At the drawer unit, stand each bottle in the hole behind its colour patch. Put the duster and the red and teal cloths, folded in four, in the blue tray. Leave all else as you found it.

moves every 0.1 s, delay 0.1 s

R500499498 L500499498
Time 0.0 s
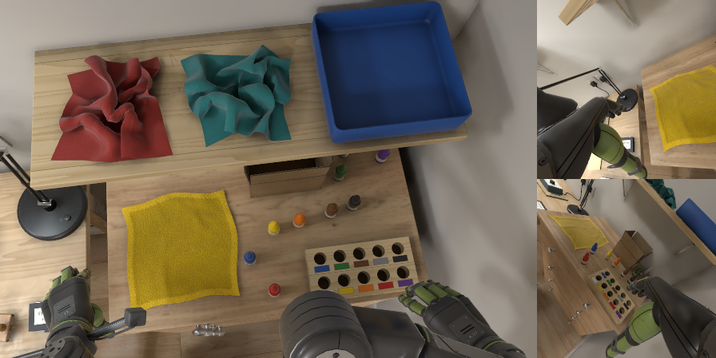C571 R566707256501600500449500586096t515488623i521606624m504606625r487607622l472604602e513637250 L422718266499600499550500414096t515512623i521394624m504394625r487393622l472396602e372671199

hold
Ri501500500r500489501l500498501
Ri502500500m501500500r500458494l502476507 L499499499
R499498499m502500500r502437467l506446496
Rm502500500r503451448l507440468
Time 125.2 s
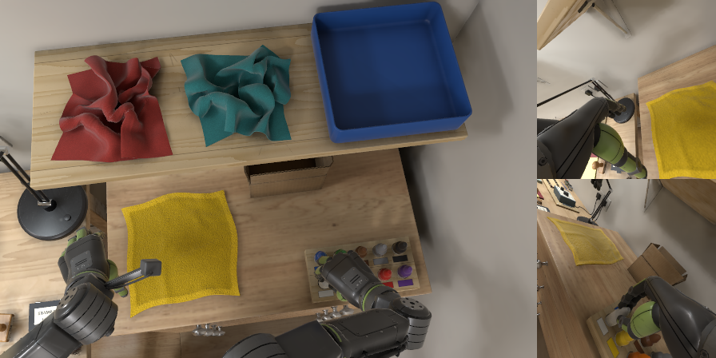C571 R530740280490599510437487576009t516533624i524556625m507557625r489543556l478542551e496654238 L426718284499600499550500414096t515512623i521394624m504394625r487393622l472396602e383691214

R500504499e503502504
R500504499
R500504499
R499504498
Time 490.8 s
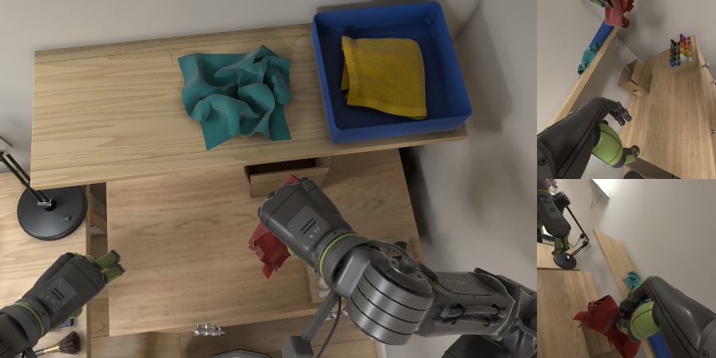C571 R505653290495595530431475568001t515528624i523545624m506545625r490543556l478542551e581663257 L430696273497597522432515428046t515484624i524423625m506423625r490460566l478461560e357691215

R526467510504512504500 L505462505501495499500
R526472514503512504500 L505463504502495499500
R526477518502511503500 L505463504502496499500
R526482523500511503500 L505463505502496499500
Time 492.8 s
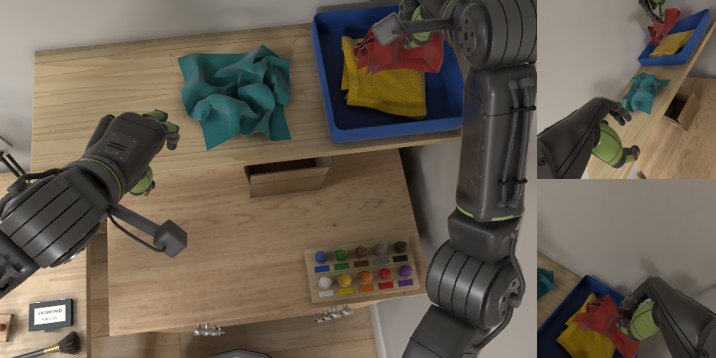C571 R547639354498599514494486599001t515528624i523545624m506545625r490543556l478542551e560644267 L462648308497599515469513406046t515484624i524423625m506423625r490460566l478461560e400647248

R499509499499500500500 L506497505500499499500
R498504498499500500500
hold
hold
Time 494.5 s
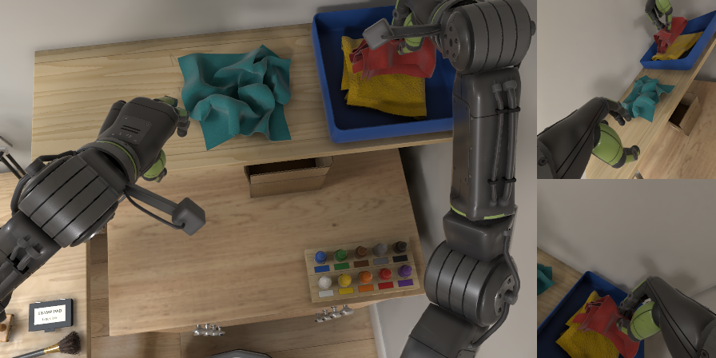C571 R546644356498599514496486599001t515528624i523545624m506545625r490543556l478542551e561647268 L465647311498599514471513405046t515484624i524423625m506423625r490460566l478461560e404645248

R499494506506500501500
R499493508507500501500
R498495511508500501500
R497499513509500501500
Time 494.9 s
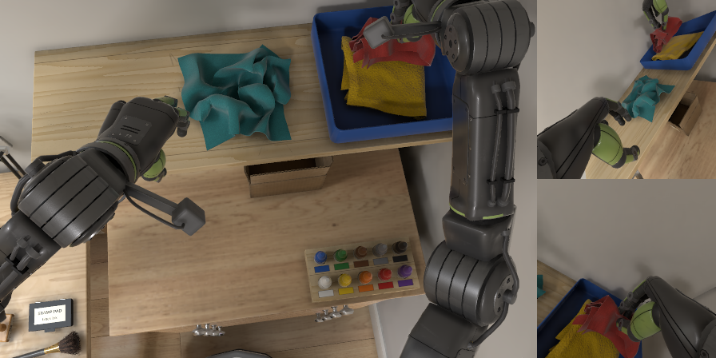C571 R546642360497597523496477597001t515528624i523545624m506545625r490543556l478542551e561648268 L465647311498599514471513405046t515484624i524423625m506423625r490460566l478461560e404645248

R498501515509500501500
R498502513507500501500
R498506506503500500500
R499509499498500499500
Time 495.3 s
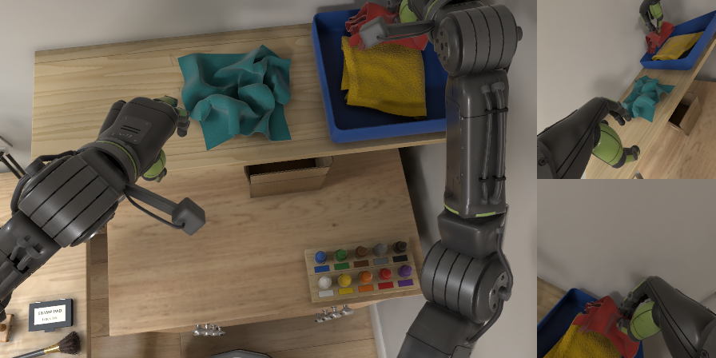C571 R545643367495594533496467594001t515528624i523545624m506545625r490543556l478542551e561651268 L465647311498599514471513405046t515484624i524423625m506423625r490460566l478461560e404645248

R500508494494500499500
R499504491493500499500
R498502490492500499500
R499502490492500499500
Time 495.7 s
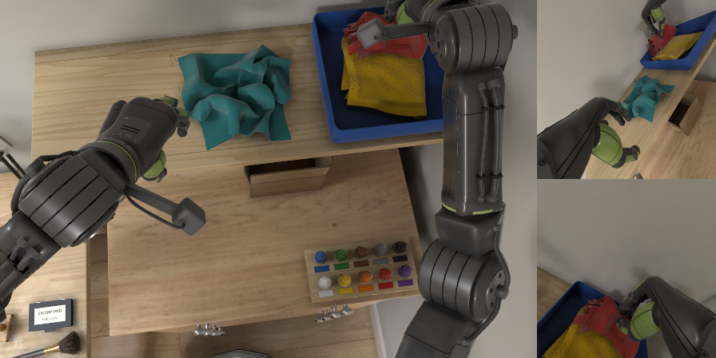C571 R546646365497597525496475597001t515528624i523545624m506545625r490543556l478542551e560651269 L465647311498599514471513405046t515484624i524423625m506423625r490460566l478461560e404645248

R499501490492500499500
R499501490492500499500 L499499498
R499501489492500499500
R499501490493500499500
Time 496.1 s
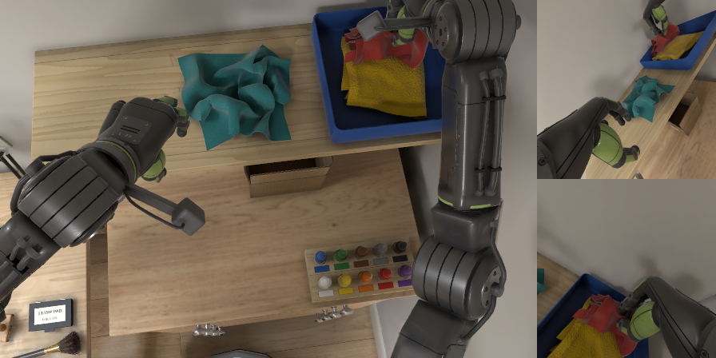C571 R546648361498599513496487599001t515528624i523545624m506545625r490543556l478542551e557647269 L464647311498599514471513405046t515484624i524423625m506423625r490460566l478461560e404645248

R499500491494500499500
R499499492495500499500
R499500494497500499500
R499500496498500499500
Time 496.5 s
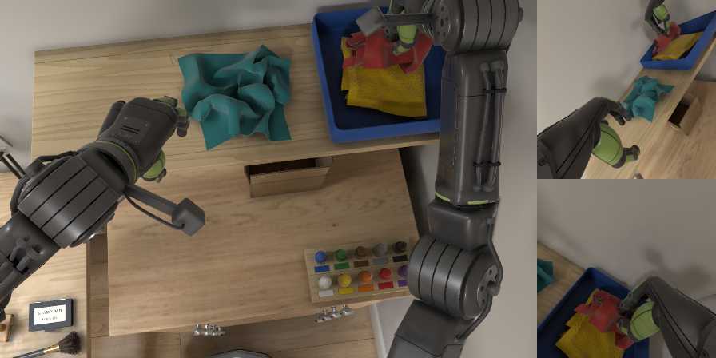C571 R546648358499600505495495600001t515528624i523545624m506545625r490543556l478542551e554644269 L464647311498599514471513405046t515484624i524423625m506423625r490460566l478461560e404645248

R499499497
hold
hold
R499499497
hold
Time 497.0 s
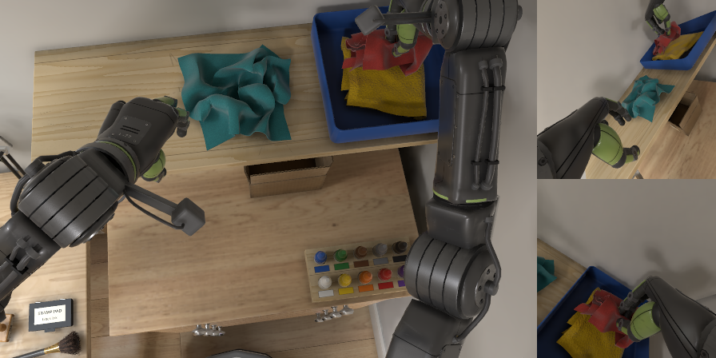C571 R546648357500600503495497600001t515528624i523545624m506545625r490543556l478542551e554643269 L464647311498599514471513405046t515484624i524423625m506423625r490460566l478461560e404645248

hold
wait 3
R498499497
hold
hold
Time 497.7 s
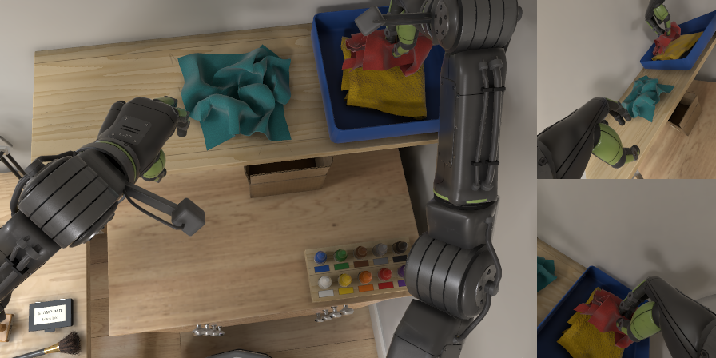C571 R546649357500600503495497600001t515528624i523545624m506545625r490543556l478542551e554644269 L464647311498599514471513405046t515484624i524423625m506423625r490460566l478461560e404645248

hold
R499496498501500500500
R499494498502500501500
R499491497504500501500
R500489497505501501500
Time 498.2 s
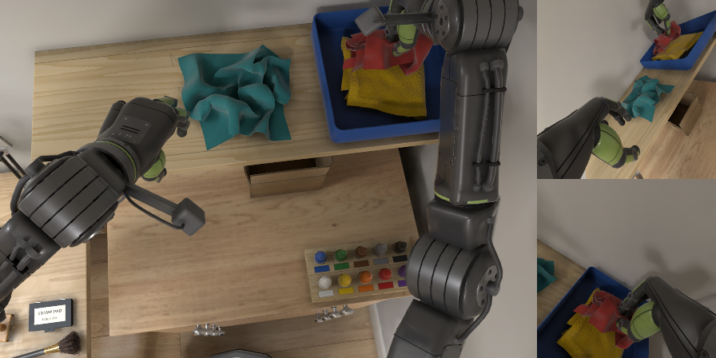C571 R546648357499600505495495600001t515528624i523545624m506545625r490543556l478542551e554644269 L464647311498599514471513405046t515484624i524423625m506423625r490460566l478461560e404645248

R501487496505501501500
R501487493506501501500
R500488492505501501500
R500491492504501501500
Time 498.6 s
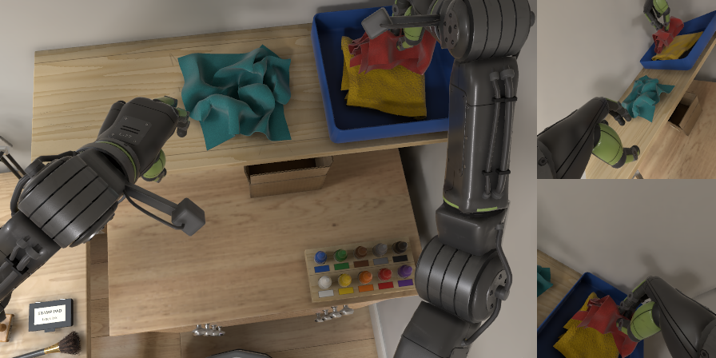C571 R546643356498599513497487599001t515528624i523545624m506545625r490543556l478542551e558645268 L464647311498599514471513405046t515484624i524423625m506423625r490460566l478461560e404645248

R499493493503501500500
R499496495502500500500
R499497497
hold
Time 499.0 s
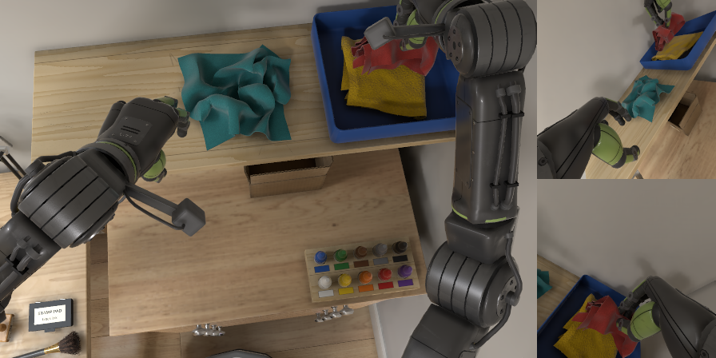C571 R547640355498598517498483598001t515528624i523545624m506545625r490543556l478542551e561647267 L464647311498599514471513405046t515484624i524423625m506423625r490460566l478461560e404645248

hold
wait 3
Rt501511497i499498499m500497498l500500501
Rt501504498i501508502m501509500r500499502
Rt501494500i502522503m500520501r500498506l501498505
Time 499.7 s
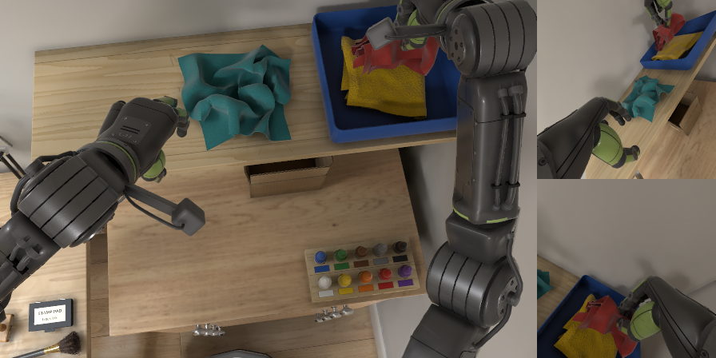C571 R547640355497598517498483598002t515528624i523545624m506545625r490543556l478542551e561647267 L464647311498599514471513405046t515484624i524423625m506423625r490460566l478461560e404645248

Rt500488501i501527502m501528501r500497509l501498507
Ri499521500m499521501l501498506
Ri499512499m499512500r500499504l500499504
Ri499505499r500500502l500500502
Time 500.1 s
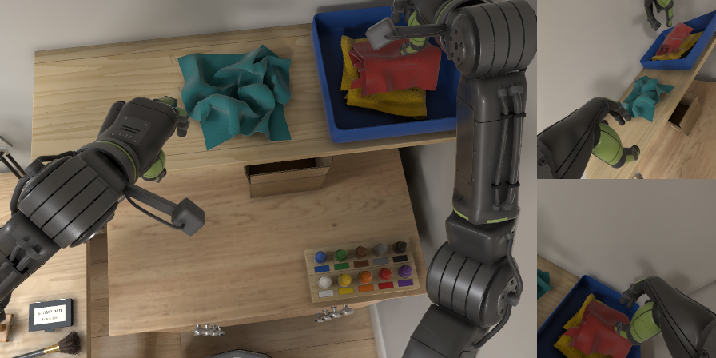C571 R547640355497598517498483598037t515520625i525572626m507572626r490540564l479539558e561647267 L464647311498599514471513405046t515484624i524423625m506423625r490460566l478461560e404645248

Rl500500501
hold
hold
hold
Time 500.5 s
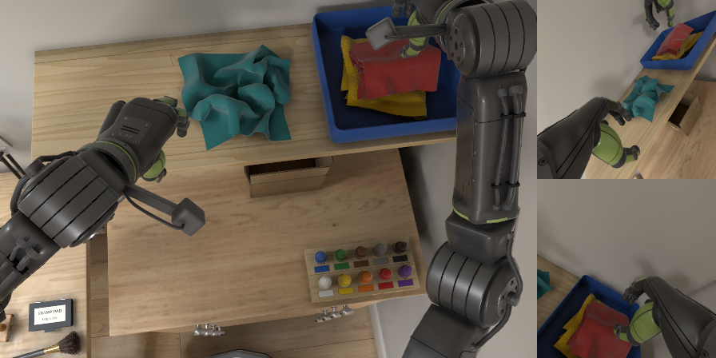C571 R547640355497598517498483598044t515517625i524576625m506576625r490540566l479539560e561647267 L464647311498599514471513405046t515484624i524423625m506423625r490460566l478461560e404645248

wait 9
R499499498t500511500i500491500m500490500
R499501497t500513500i500488500m500488500
R499503497499500500500t500513500i500488500m500487500
R500504497t500503499i500499500m500498499
R499506497499499499500t501511497i499495499m500494498r500500498l500500499
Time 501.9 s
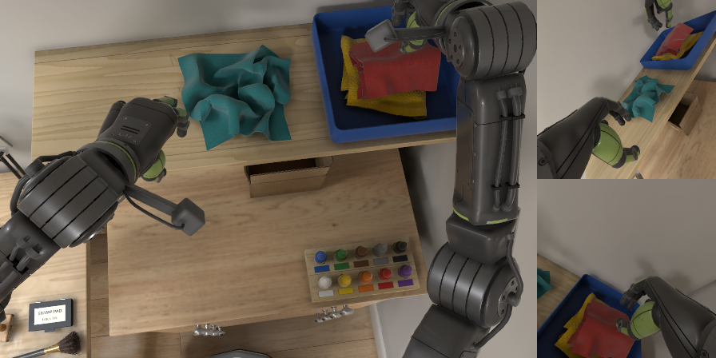C571 R547641354497599517498483599020t515529625i524565625m506564626r490540566l479539560e562648267 L464647311498599514471513405046t515484624i524423625m506423625r490460566l478461560e404645248

R499507497498499499500t500502499i500498499m500498499r500500499l501500500e502501499
R500508497t501512497i499492498m500493498r500500498l500500499
R500508496499499500500t502519493i499490497m500490496r500500497l501500497
R499509496498499499500t503523490i498488496m500489495
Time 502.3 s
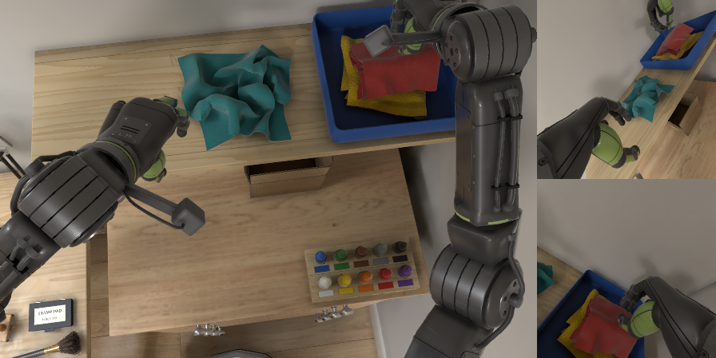C571 R547645354498599515497485599008t515537623i523561624m506560624r490540565l479539559e564649267 L464647311498599514471513405046t515484624i524423625m506423625r490460566l478461560e404645248

R500508497498499499500t499491503i501505502m500504502r500500502l500500502
R500508497498499499500t499490504i501504502m500505503r500500501l500500501
R499508497498499500500t499488505i501502502m500505504r500500503l500500502
R499509498t500501500i500499500m500499500r500500501
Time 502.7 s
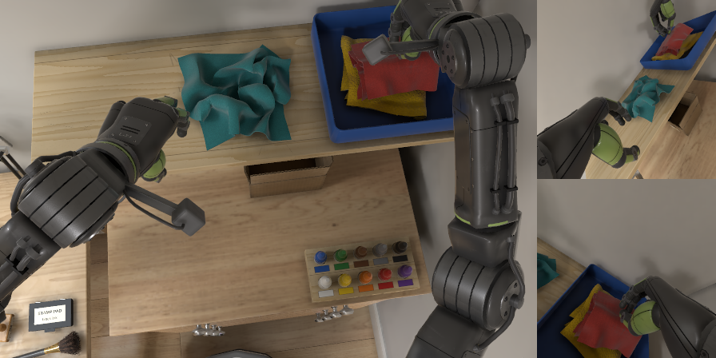C571 R547649353499599512495488599003t516541622i523560625m506557624r490540564l479539559e565651267 L464647311498599514471513405046t515484624i524423625m506423625r490460566l478461560e404645248

R499510501t500497501i500499500m500501500r500500502l500500501
R499510503m500501500r500500501
R498509504
R498508505
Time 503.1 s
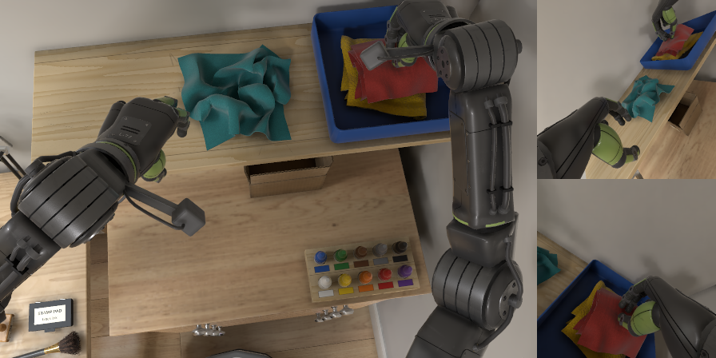C571 R547654354499599511494489599007t515536624i523559625m506559625r490540566l479539559e566654267 L464647311498599514471513405046t515484624i524423625m506423625r490460566l478461560e404645248

R498507506
R498506505t500499500
R498505504
R499503502
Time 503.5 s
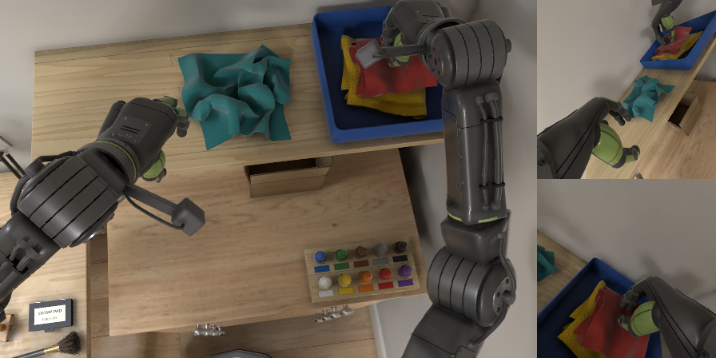C571 R547657357499599510494490599009t515535624i523559625m506559625r490540566l479539559e564655268 L464647311498599514471513405046t515484624i524423625m506423625r490460566l478461560e404645248

R499502501
R499501500
hold
Ri501501501
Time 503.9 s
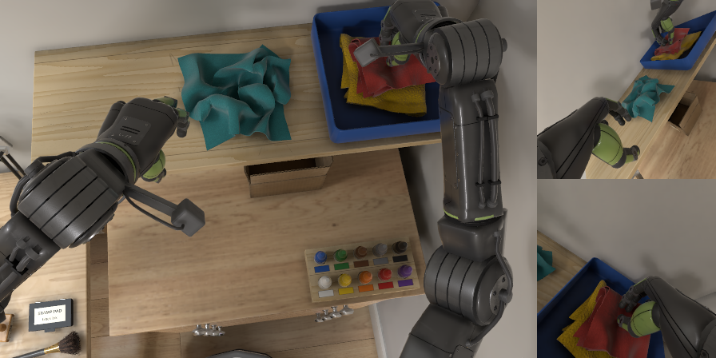C571 R547659358499599511494489599009t515534624i524558625m506559625r490540566l479539559e564656268 L464647311498599514471513405046t515484624i524423625m506423625r490460566l478461560e404645248

Rt500499501i501502501
hold
R499499498
R499498497
R500497495
R500497493
R500498491t499498500i500502500
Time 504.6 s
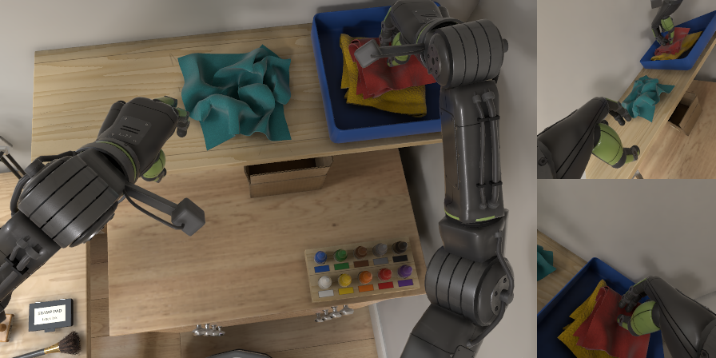C571 R547658357499599511494489599009t515535625i524559626m506559625r490540566l479539559e564656268 L464647311498599514471513405046t515484624i524423625m506423625r490460566l478461560e404645248

R500498489
R500499488
R500499488
R499499490t500499500i500499500
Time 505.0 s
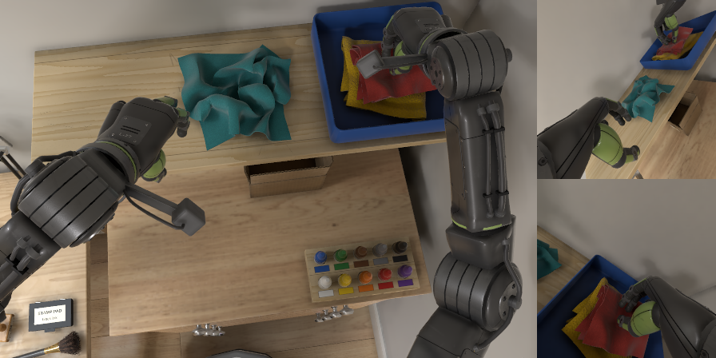C571 R547658353499599511495489599011t515534625i524561626m506559625r490540566l479539559e567657266 L464647311498599514471513405046t515484624i524423625m506423625r490460566l478461560e404645248

R499499492
R499499494
R499499496
hold
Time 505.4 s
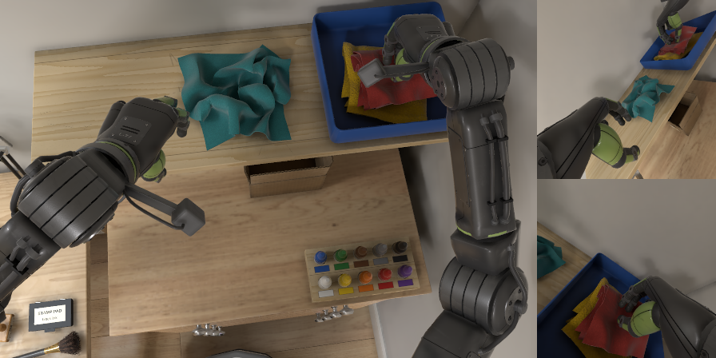C571 R547658351499599511495489599010t515534624i524560626m506559625r490540566l479539559e570659265 L464647311498599514471513405046t515484624i524423625m506423625r490460566l478461560e404645248

Ri499499500
hold
R499498498t501499500
hold
hold
R499499498i501500500
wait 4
Rt500500501
R499497498t500490500i499510499m500509500
R499491498t500484500i499517499m500516500
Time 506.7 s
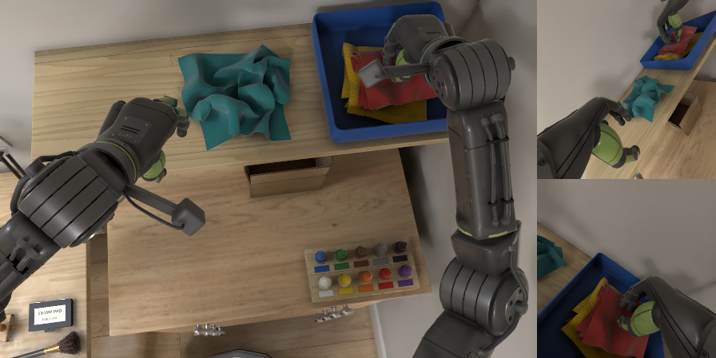C571 R548658351499599511494489599010t515534625i524559625m506560625r490540566l479539559e570659265 L464647311498599514471513405046t515484624i524423625m506423625r490460566l478461560e404645248

R498484498t500483499i500513500m500512500
R497476497t500488499i500505500m500505500
R495471494500498499500t500499500
R487473489501492499500t500504500i500499500
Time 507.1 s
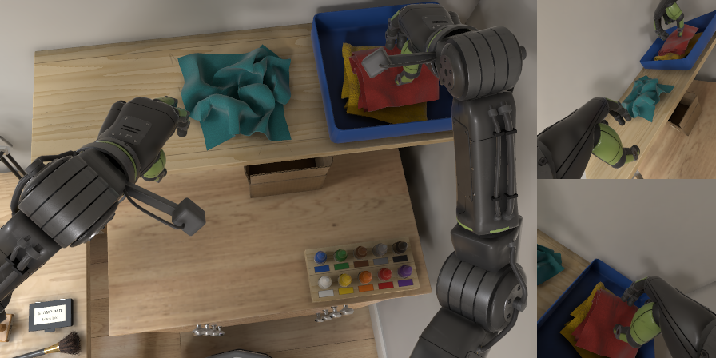C571 R547650350499599510494490599042t515516624i523573625m506573625r490540566l479539559e567655266 L464647311498599514471513405046t515484624i524423625m506423625r490460566l478461560e404645248

R480479484502488498500
R476484480502485498500t500503500
R476488480502485498500e501496500
R479491483501487499500
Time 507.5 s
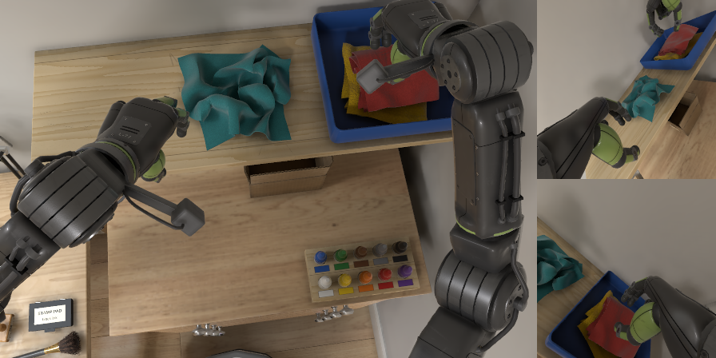C571 R539642344499599513475488596037t515521624i523573625m506573625r490540566l479539559e565651266 L464647311498599514471513405046t515484624i524423625m506423625r490460566l478461560e404645248

R483492486501490499500
R488495491501493499500
R493496494500496500500
R496498496
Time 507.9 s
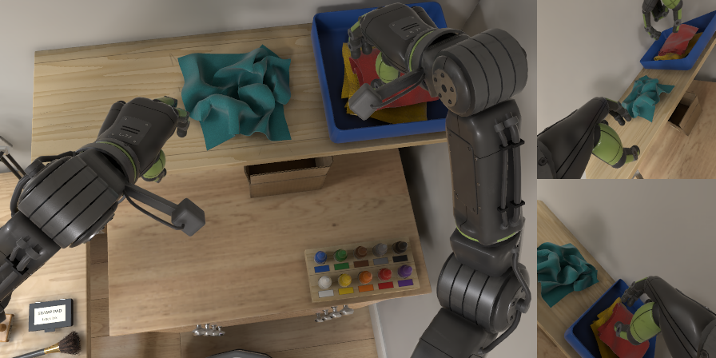C571 R533640340499599514463486592036t515521624i523573625m506573625r490540566l479539559e566650266 L464647311498599514471513405046t515484624i524423625m506423625r490460566l478461560e404645248

R498498497500499500500
hold
hold
R497499498500499500500t500499500 L500499500500499500500t500498500
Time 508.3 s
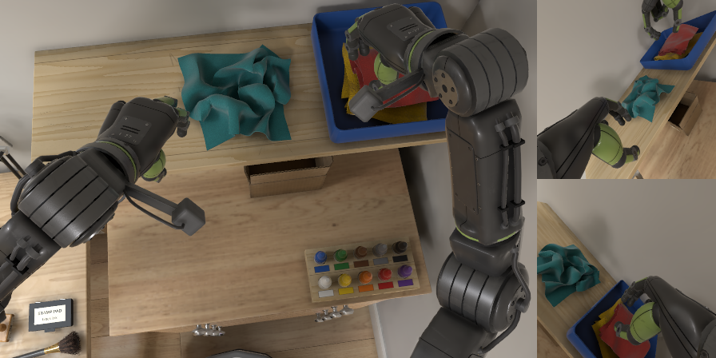C571 R532640339499599514461487591036t515521624i523573625m506573625r490540566l479539559e566650266 L464647311498599514471513405046t515484624i524423625m506423625r490460566l478461560e404645248

R494499497500496500500 L501499501t500491499i499503500m500504499r500499499l501499499
R490500496499493499500 L502500503499499499500t500497500m500504500l501500500
R488500495499491499500 L503501506498499499500t500491499i499504500m500504499r500500499l500500499
R484500494499488499500 L505501508498499500500t500502501i500501501m500501501r500500501l500500501
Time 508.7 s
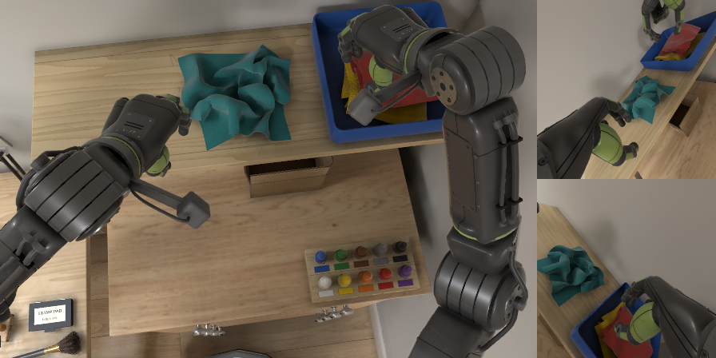C571 R529640338498599513455488588037t515521624i523573625m506573625r490540566l479539559e565650266 L466647313498599513473512405037t515478624i523426625m506426625r490459566l479461560e405645248

R481501493499486498500 L507501509498498500500t500494499i500503500m500503500r500500499l500500499
R479501492498484498500 L508501510498498499500t500504501i501500500m500500501r500500501l501500500e516492500
R478501492498483498500 L508502510498498499500e514489498
R478501492498483498500 L507501510498498499500r500500501l500500501e516488498
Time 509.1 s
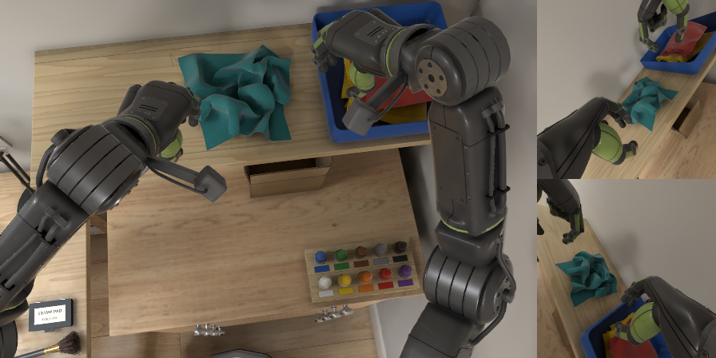C571 R522641336498599510436491577037t515520624i523573625m506573625r490540566l479539559e561650268 L469648317499600509475508403034t515477624i524428625m506428625r490460566l479461559e411643249

R478501492499483498500 L508501511498498499500e519488497
R478503492498484498500 L508502511498498499500e521489497
R478505492498484498500 L507502510498497500500e522490496
R477508492497484499500 L507504509498497500500e524493497
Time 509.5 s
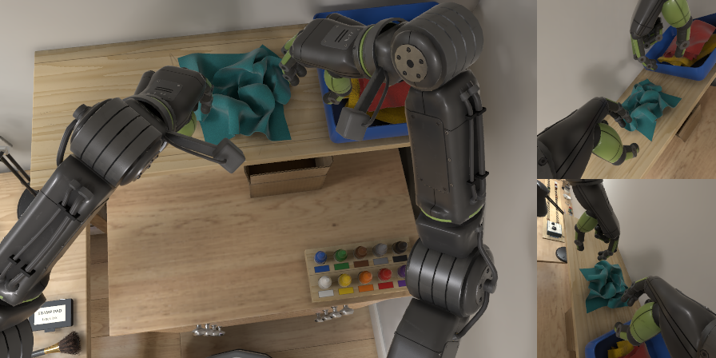C571 R512643333499600507419495558037t515520624i523573625m506573625r490540566l479539559e555649270 L473650323499600505478505402037t515479625i524427625m506427626r490460566l479461560e418637247

R477512492496484499500 L507505509498498499500e524497498
R479513493496485499500 L506507508498498499500e523500498
R480512493497486499500 L504507506e520500499
R484513493498490499500 L503507503499498500500e516501498
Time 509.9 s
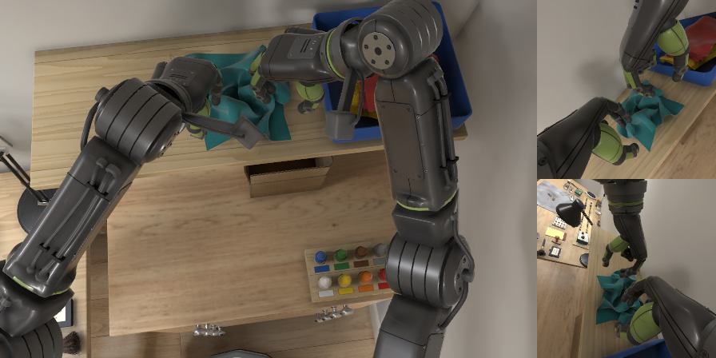C571 R503648330499600502408499538037t515520624i523573625m506573625r490540566l479539559e549649272 L476652327500600502482502402037t515479625i524427625m506427626r490460566l479461560e428635246

R488514495499494500500 L502505502e515501499
R492512496 L502503500499499500500e513501498
R495510497500499500500 L500503499e509501499
L500501498e506500499
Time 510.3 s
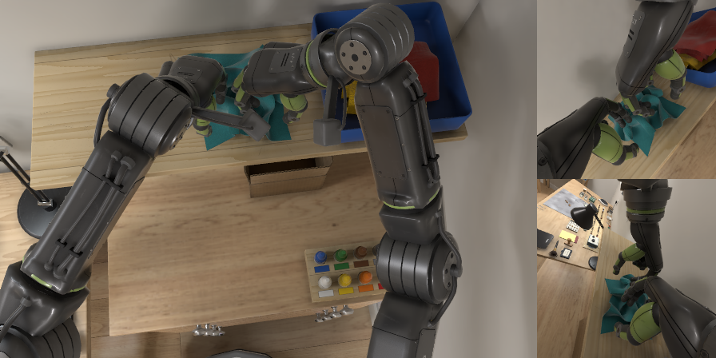C571 R499654329500600500405500530037t515520624i523573625m506573625r490540566l479539559e547653274 L477655329500600500484500401037t515479625i524427625m506427626r490460566l479461560e433635246

hold
R499499498
hold
hold
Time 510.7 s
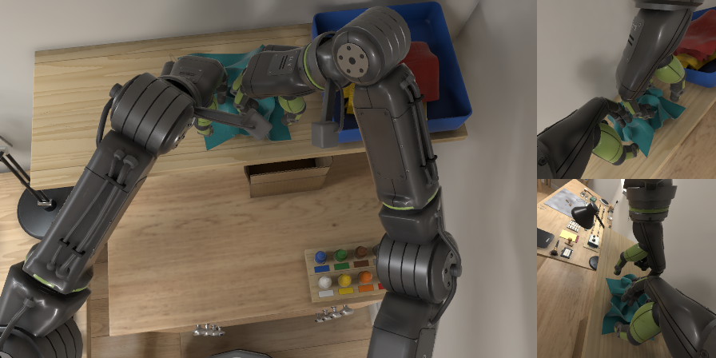C571 R499655329500600500405500530037t515520624i523573625m506573625r490540566l479539559e548654274 L477655329500600500484500401037t515479625i524427625m506427626r490460566l479461560e433635245

hold
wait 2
R499499499 L498499496
hold
hold
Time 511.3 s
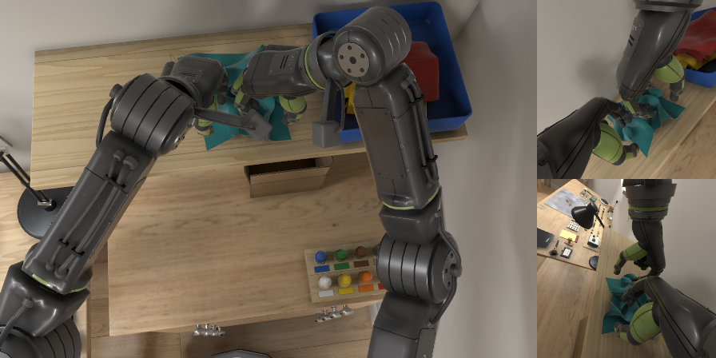C571 R499655329500600500405500530037t515520624i523573625m506573625r490540566l479539559e548655274 L477655329500600500484500401037t515479625i524427625m506427626r490460566l479461560e433635245

hold
hold
L499501497t500498500m500501500
R499501498 L498502496t500493499i499502500m500503499r500500499l500500499
R499503498 L498503495t500498500i500503500m500502500
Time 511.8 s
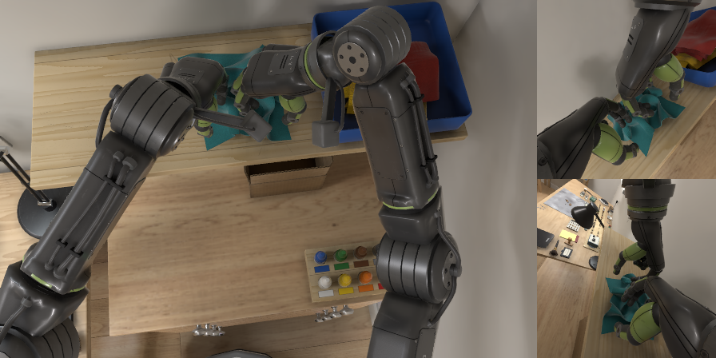C571 R499655329500600500405500530037t515520624i523573625m506573625r490540566l479539559e548654274 L477655329500600500484500401036t515478625i524427625m506428626r490460566l479461560e432635246

R498504498 L498504495t500495499m500503499e492499500
R498505498 L498507494500499499500t500501500i500501500m501500500e489500501
R498506498 L498508493
R498508498 L497509493
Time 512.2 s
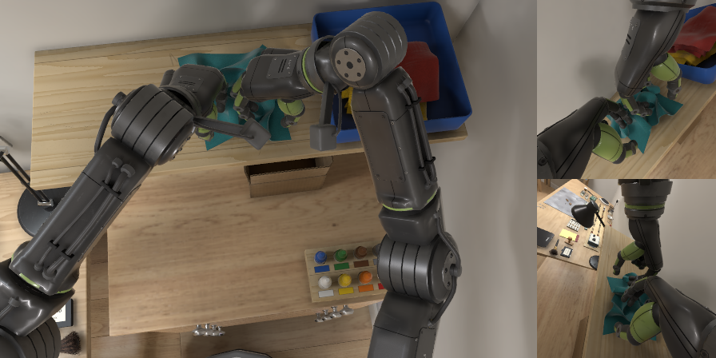C571 R499658329500600500405500530037t515520624i523573625m506573625r490540566l479539559e548656274 L477658327500600500485500401030t515475624i524430625m506430625r490460566l478461559e428635246

R498507498 L498509494
R499507498 L499510495t500501500
R499508498 L499510497
R499508498 L499508500
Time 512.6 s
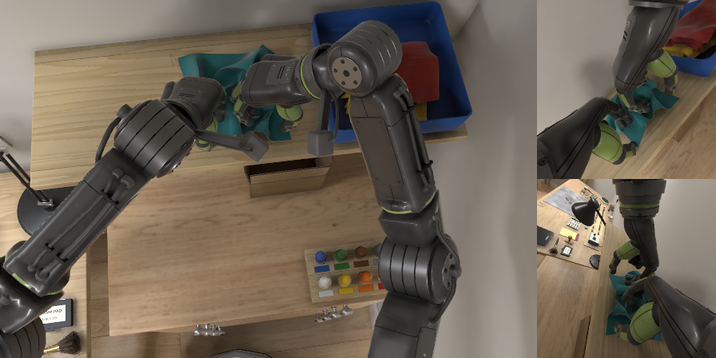C571 R498661329500600500405500530037t515520624i523573625m506573625r490540566l479539559e550659274 L476663326500600500485500401032t515476624i524430625m507430625r490460566l478461559e422637247

R499506498 L499506502
R499505498 L500503503
R499504498 L500501503
R499502498 L500500502
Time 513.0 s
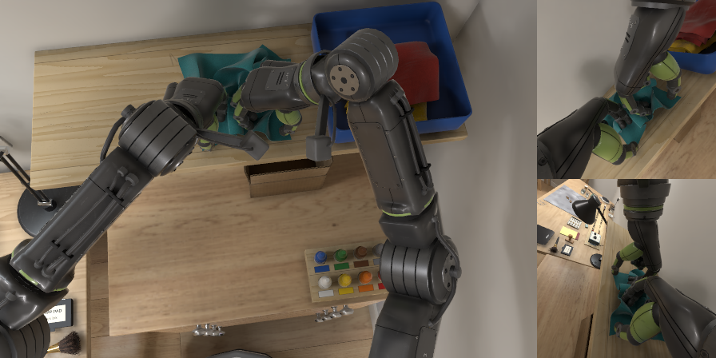C571 R498665329500600500405500530037t515520624i523573625m506573625r490540566l479539559e551662274 L477665328500600500485500401032t515477624i524430625m507430625r490460566l478461559e423638248

R499501498 L499499501m499500500
hold
hold
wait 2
L499500498
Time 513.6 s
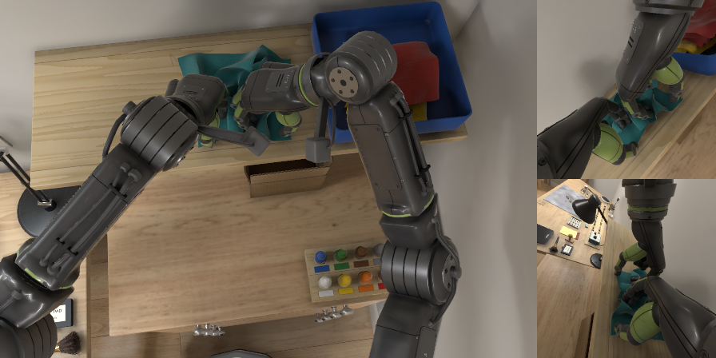C571 R498665329500600500405500530037t515520624i523573625m506573625r490540566l479539559e551663274 L477665329500600500485500401032t515477624i524430625m506430625r490460566l478461559e425639248

R499501498 L499501498m500500501
R499502498 L499502498
R499502498m500501500 L499502498
Lm501500500
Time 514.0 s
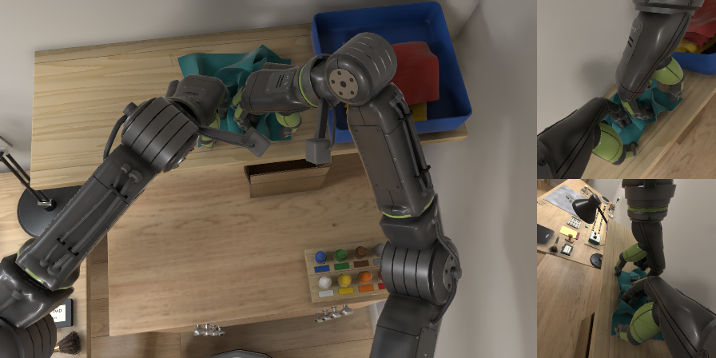C571 R498666329500600500405499530037t515520624i523573625m506573625r490540566l479539559e551663274 L477666329500600500485500401032t515477624i524430625m506429626r490460566l478461559e424639248

R499502499t500500501i500501501m500501501 L498502498
hold
L499502498
R499503499
Rt500499500i501501500
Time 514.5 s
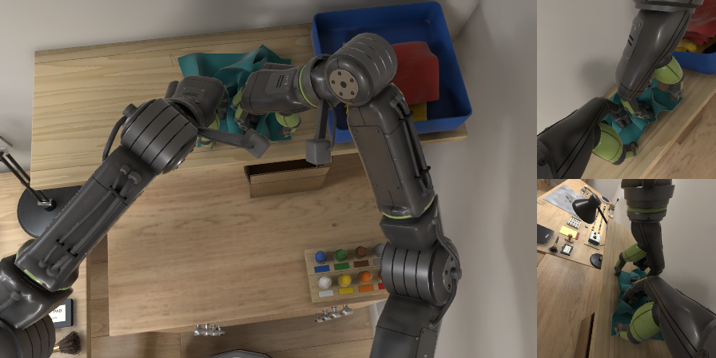C571 R498666329500600501405499530037t515521625i524573626m506573625r490540566l479539559e551663274 L477666329500600501485501401032t515477624i524430625m507429625r490460566l478461559e424639248

hold
Rm501501501 Lm499501500
hold
Rt500505500i500494500m500495500
hold
Rt500506500i500494500m500495500
R500502499t500506500i500494500m500495500
Ri500494500m500495500
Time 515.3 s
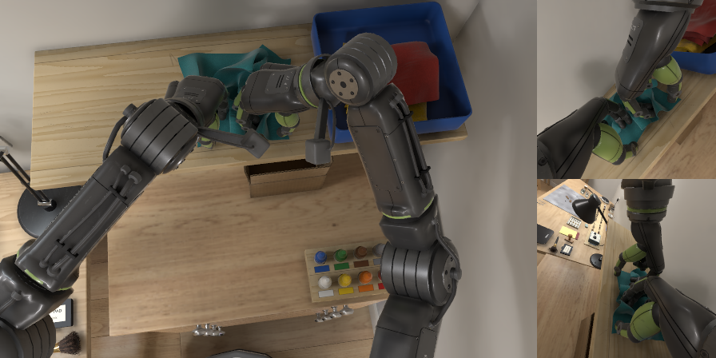C571 R498666329499600501405499530029t515524625i524568626m506568625r490540566l479539559e551663274 L477666329501600500485500401032t515477624i524430625m506430625r490460566l478461559e424639248

Rt500506500i499493500m500495500 Lm500500501
Rt500506500i499493500m500495500
Rt500506500i500493500m500495500 Lt500500501
Rt500506500i500493500m500495500
